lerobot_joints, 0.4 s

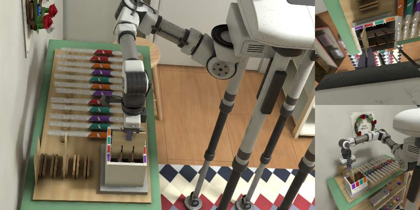R joints 21 107 -83 116 -71 89 96, 566 273 233, -1 0 -100, -1 -100 0, 2. Torso joints 642. Base. Camera 688 1304 1366, -13 -71 -69, -99 6 13
{"j1.pos": 20.6, "j2.pos": 107.3, "j3.pos": -83.0, "j4.pos": 115.7, "j5.pos": -70.8, "j6.pos": 88.8, "j7.pos": 96.2, "grip.pos": 2, "t1.pos": 642.3, "forward.pos": 0.0, "left.pos": 0.0, "turn_left.pos": 0.0}

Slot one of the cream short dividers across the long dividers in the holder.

{"j1.pos": 19.8, "j2.pos": 102.6, "j3.pos": -91.8, "j4.pos": 118.4, "j5.pos": -79.1, "j6.pos": 82.5, "j7.pos": 97.9, "grip.pos": 0, "t1.pos": 642.3, "forward.pos": -0.1, "left.pos": -0.1, "turn_left.pos": 0.0}
